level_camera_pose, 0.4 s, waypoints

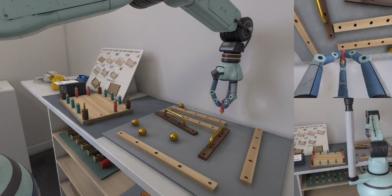R 286 193 583, 0 100 0, -16 0 99, 9, tips 0 -13 146, 11 6 146, -11 6 146. Base. Camera 284, 1 30 96, 100 -3 0
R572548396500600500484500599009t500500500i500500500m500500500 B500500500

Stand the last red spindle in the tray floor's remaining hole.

R554541397500600500488500599000t500510495i487493492m513493493
